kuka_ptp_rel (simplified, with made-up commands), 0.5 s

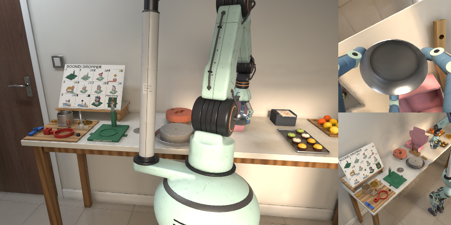R joints 8 10 121 1 43 -59, 377 -58 150, -1 0 -100, 64 77 -1, 93, tips 0 -57 147, 47 26 147, -47 26 147. Torso joints 281. Base. Camera -693 -101 525, 88 34 -33, 36 -93 0

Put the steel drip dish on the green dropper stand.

PTP_REL {A1 -0.01, A2 0.12, A3 -0.13, A4 -0.01, A5 0.05, A6 0.02}
GRIP(78.4)
SET_base({forward -22.0, left 78.3, turn_left 0.65})
